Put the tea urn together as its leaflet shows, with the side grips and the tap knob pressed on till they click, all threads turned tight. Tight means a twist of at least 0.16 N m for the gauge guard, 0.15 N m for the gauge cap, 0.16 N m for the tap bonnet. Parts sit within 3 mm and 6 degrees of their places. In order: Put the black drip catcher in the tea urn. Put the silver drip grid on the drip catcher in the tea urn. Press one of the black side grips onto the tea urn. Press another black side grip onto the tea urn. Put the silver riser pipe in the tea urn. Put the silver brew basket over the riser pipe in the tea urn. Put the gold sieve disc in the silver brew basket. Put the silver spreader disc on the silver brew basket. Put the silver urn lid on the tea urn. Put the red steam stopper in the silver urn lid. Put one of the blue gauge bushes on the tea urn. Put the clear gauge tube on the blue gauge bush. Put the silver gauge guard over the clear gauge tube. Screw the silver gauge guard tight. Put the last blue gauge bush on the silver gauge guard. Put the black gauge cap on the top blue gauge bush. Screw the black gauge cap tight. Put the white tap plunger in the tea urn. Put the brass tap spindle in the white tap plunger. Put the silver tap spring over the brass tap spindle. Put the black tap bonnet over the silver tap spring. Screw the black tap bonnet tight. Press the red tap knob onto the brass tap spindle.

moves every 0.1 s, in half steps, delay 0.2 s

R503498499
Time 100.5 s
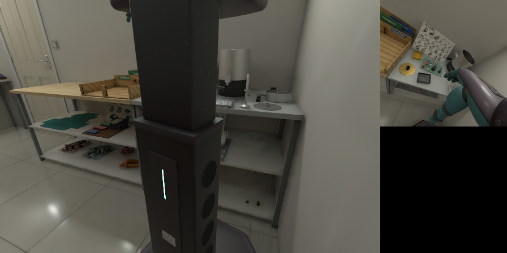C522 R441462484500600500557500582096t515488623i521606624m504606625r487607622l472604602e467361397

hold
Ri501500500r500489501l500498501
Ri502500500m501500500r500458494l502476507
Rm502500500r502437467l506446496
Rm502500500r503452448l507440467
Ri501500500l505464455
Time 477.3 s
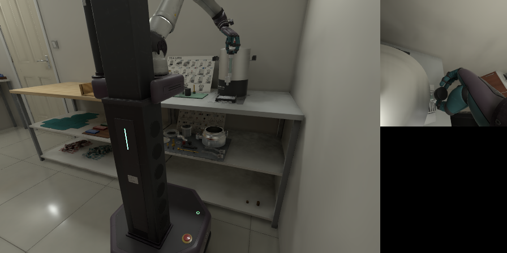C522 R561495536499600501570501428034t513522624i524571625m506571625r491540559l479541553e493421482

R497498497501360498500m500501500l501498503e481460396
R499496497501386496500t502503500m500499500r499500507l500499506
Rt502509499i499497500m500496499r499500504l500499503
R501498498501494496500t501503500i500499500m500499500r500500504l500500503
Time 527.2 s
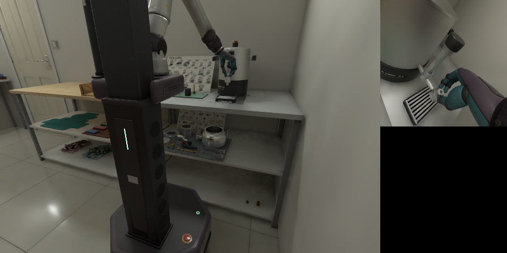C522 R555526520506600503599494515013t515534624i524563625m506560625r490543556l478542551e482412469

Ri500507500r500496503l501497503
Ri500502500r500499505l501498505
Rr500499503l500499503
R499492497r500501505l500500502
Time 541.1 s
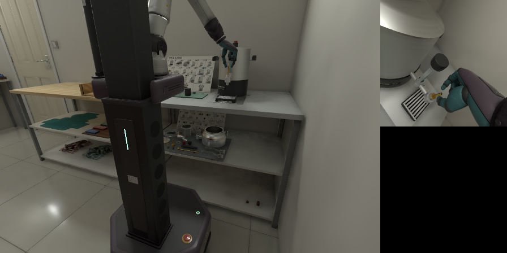C522 R556513521498600497600502498009t515530624i515564625m507543570r490540564l479539559e481410465

Rm500500502
Rm500500502
Rm500501502
hold
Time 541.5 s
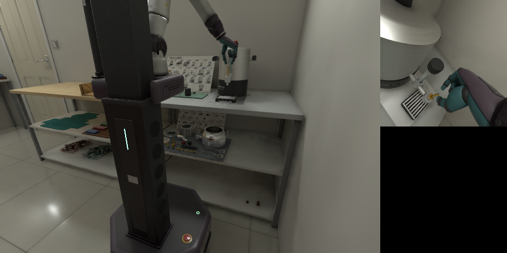C522 R555509521498600497600502498008t515530624i515564625m507543573r490540566l479539560e480409463

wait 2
Rt500499501i500502501
Rt500490502i500513502m499501511
Rt500476502i502526502m498513533
Rt500466499i505533499m497537546
Rt500469497i508528496m500553535
Rm502542516
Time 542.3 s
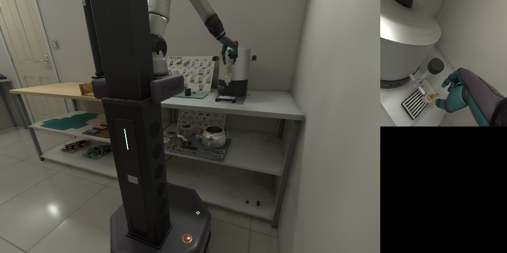C522 R555509521498600497600502498028t515519626i516578628m505545590r490540566l479539560e480409463

Rm502526502
Rm501513499
hold
hold
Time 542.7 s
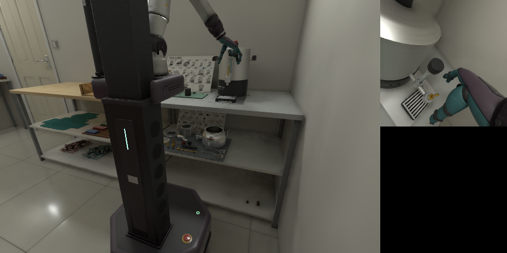C522 R555509521498600497600502498096t515489623i523603625m506600626r490540566l479539560e480409463

hold
hold
R489496494500492500500t500514501i500492500m500490500
R476492490500484500500t500516501i500490500m500487500
R457486485500474500500t500514500i500490499m500487500
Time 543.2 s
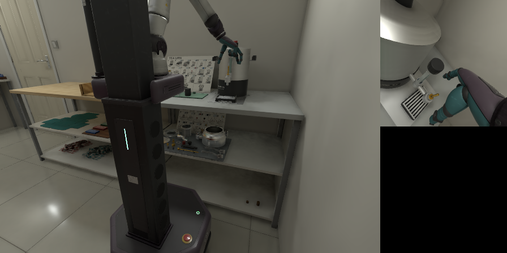C522 R555509521498600497600502498096t515489623i523603625m506606625r490540566l479539560e480409463

R440482479500464500500t500512500i500490499m500487500
R429480478500456500500t500515500i500488500m500488500
R424480476500452500500t500514500i500487500m500488500
R421480479500450500500t500512500i500487500m500488500
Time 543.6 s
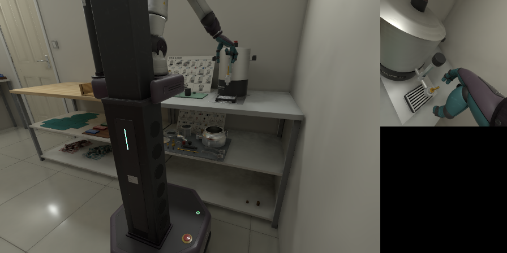C522 R548507519498600497599502514064t515509624i523587625m506588625r490540566l479539560e476407457

R419482482502450501500t500509500i500488500m500488500
R419484491502450501500t500499500i500497500m500495500
R421486496502450501500t500503500i500499500m500498500r500500499l500500499
R420488504502450501500i500497500m500496500r500500501l501500500
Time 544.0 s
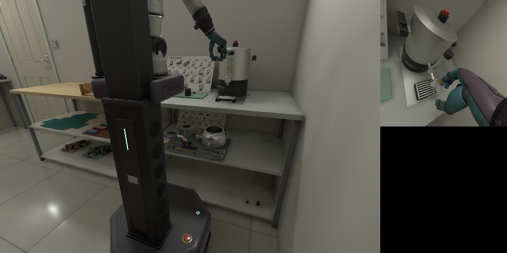C522 R535504516500600497591502541033t515523624i523571625m506572625r490540566l479539560e467405446

R420490510502450501500r500500501
R423492515500450500500i500499500m500499500r500500501
R423494520500450500500t500506499i500498500m500498500r500500498l500500499
R423496526500450500500t500502500i500499500m500499500r500500499l499500500
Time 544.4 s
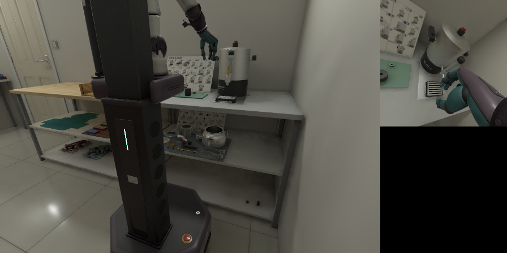C522 R522502516500600497576501565028t515525624i523569625m506569625r490540566l479539560e459405437

R422498530502450501500t500505499i500497500m500497499r500500498l500500498
R425500533501448503500t500498500i501500500m501500500r500500501l500500501
R427504534501448503500l500500501
R432510536501450503500i500501500m500501501l500500501
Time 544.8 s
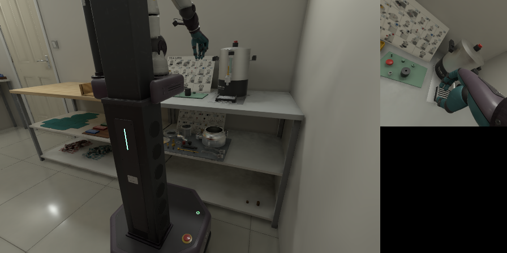C522 R510502521501600498555501583022t515530624i523567625m506567625r490540565l479539559e457405432

R436516537502450501500
R443522537502450501500
R446528538500450500500
R453532539500450500500
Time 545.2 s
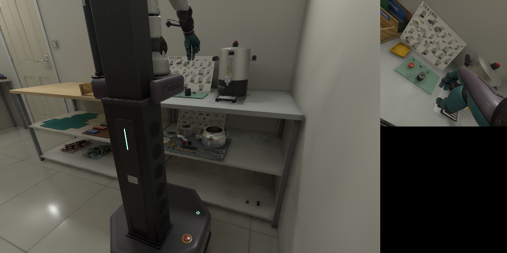C522 R498504527501600498529501596026t515527624i524568625m506568626r490540566l478539560e459405432

R457538538502448501500
R462544537502448501500
R465550539502450501500
R471556541502450501500
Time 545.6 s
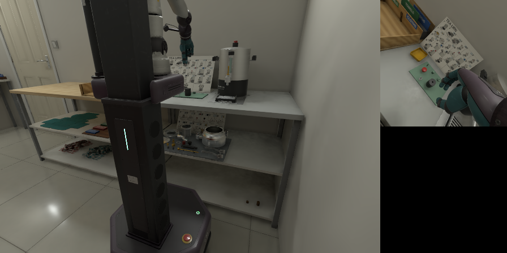C522 R490509533501600498501502600026t515527624i524568625m506568626r490540566l478539560e462405440

R475560540502450501500
R480566540501450503500e554522595
R482568538501450503500e558528594
R484572539501448503500
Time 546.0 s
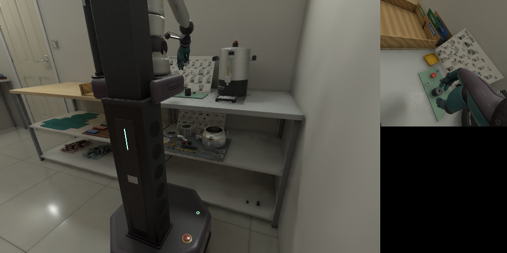C522 R485519540501600499473501596026t515527624i524568625m506568626r490540566l478539560e467406455

R485572537502448501500
R486574540502450501500
R487574538502450501500
R487574538502450501500
